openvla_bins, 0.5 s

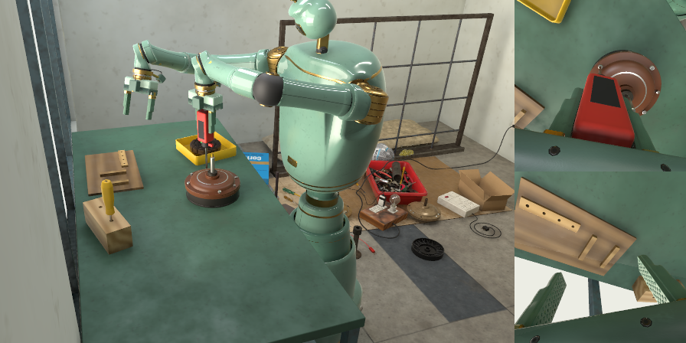R -417 -201 1678, -17 97 17, 89 22 -39, 89. L -171 -147 1600, -4 88 47, 80 31 -52, 42. Base. Camera 842, 4 -88 -47

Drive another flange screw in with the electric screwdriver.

128 128 128 128 128 128 206 121 115 101 127 128 129 73 128 128 128
